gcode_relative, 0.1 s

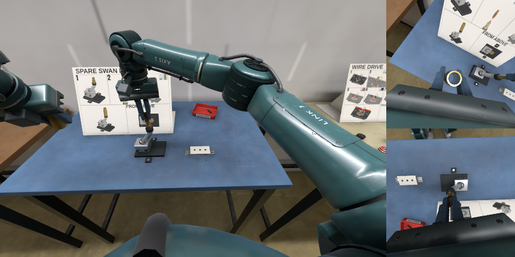R 530 54 177, 0 0 -100, -1 100 0, 9. L 480 266 229, 54 5 -84, 9 -100 0, 26. Base. Head -13 41. Camera 112 -18 454, 74 -17 -65, -22 -98 0

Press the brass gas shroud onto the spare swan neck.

T1 G91 G1 X0.0 Y0.0 Z0.0 A-0.3 B0.0 C-11.9 S0.0
T2 G91 G1 X0.0 Y0.0 Z0.0 A0.0 B0.0 C0.0 S0.0
